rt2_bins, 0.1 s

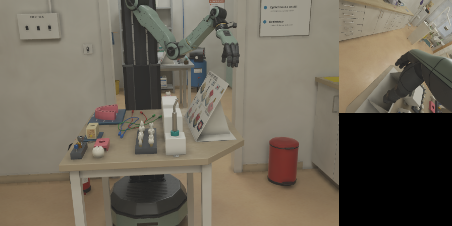R 539 475 328, -6 -5 -100, 96 27 -7, 105, tips 20 -6 149, 27 118 150, 5 119 150, -16 119 145. Base. Camera 2306 93 550, -96 4 -26, 5 100 -3

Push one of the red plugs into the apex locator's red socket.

0 133 124 126 124 133 155 61 128 131 128 128 125 128 128 125 128 128 125 128 128 128 128
